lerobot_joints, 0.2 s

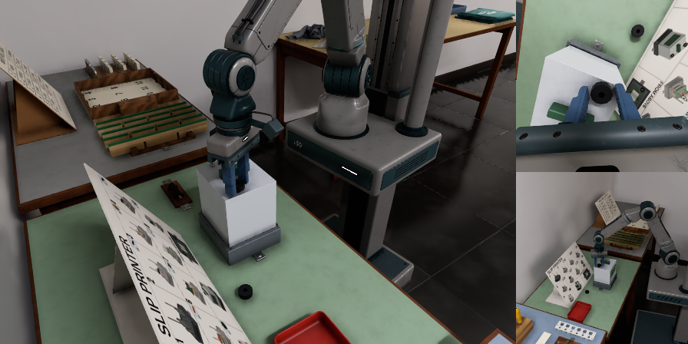R joints -25 25 -13 106 7 50 77, 528 124 197, 0 0 -100, 93 38 0, 37. Torso joints 494. Base. Camera 853 615 610, -51 -66 -55, -78 62 -2
{"j1.pos": -24.7, "j2.pos": 24.6, "j3.pos": -12.5, "j4.pos": 105.8, "j5.pos": 6.9, "j6.pos": 50.1, "j7.pos": 76.7, "grip.pos": 33, "t1.pos": 494.4, "forward.pos": 0.0, "left.pos": 0.0, "turn_left.pos": 0.0}

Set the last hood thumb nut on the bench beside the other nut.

{"j1.pos": -25.0, "j2.pos": 24.6, "j3.pos": -12.8, "j4.pos": 105.8, "j5.pos": 6.9, "j6.pos": 50.1, "j7.pos": 77.9, "grip.pos": 33, "t1.pos": 494.4, "forward.pos": 0.0, "left.pos": 0.0, "turn_left.pos": 0.0}
